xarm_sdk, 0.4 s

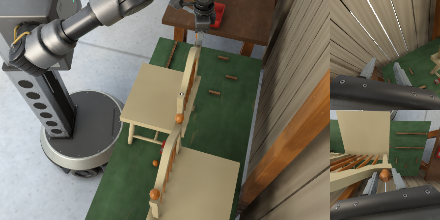R 612 -79 533, -1 0 -100, 6 100 0, 38. L 635 142 482, 87 -27 -42, -49 -59 -64, 50. Base. Camera 468 -892 1375, 1 51 -86, 100 -1 1
right.set_servo_cartesian([612.1, -78.9, 532.6, -179.9, -0.3, 176.8])
right.set_gripper_position(292)
left.set_servo_cartesian([634.5, 141.9, 481.6, -123.0, -40.0, -84.5])
left.set_gripper_position(388)
base.move(0.0, 0.0, 0.0)

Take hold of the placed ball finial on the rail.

right.set_servo_cartesian([612.4, -78.8, 533.3, -180.2, -0.3, 230.6])
left.set_servo_cartesian([634.4, 141.8, 481.7, -123.0, -40.0, -84.5])
